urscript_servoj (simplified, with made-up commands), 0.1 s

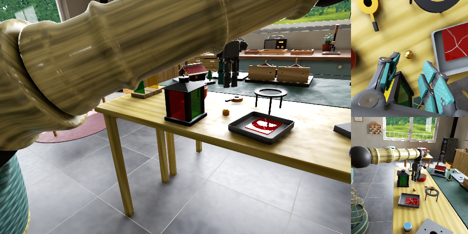R joints 125 57 54 93 -72 -85 -92, 767 -444 141, -1 0 -100, -86 -52 1, 50. Torso joints 484. Camera -37 -575 334, 84 38 -38, 38 -92 -7
servoj([2.1846, 1.0008, 0.9461, 1.6244, -1.2600, -1.4763, -1.6080])
rq_move(142)
set_torso([0.484])

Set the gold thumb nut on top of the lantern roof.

servoj([2.1195, 1.0155, 0.9496, 1.6471, -1.3055, -1.4177, -1.7369])
